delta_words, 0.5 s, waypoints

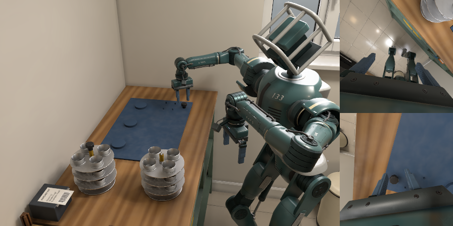R 41 932 1713, 4 100 -5, -95 2 -32, 46. L 207 786 1037, 0 100 0, -30 0 95, 110. Base. Camera 1021, -2 51 86, 100 4 0

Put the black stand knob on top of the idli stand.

R right 5 down 22 away 50 tipaway 4 ccw 7 tipleft 1 B500500500
